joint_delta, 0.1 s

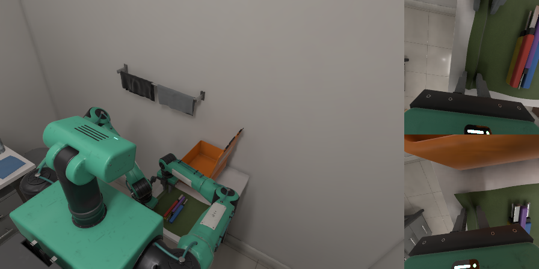R joints 71 0 -94 75 73 -81 75, 557 118 13, 0 0 -100, 2 -100 0, 24. L joints 91 29 -128 128 -127 65 -69, 406 120 15, 20 0 -98, 0 -100 0, 23. Torso joints 654. Base. Camera -138 -368 1063, 72 33 -61, 49 -87 10

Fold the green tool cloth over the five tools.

R498503499501499501498495 L497495502497500501502496 B500500500
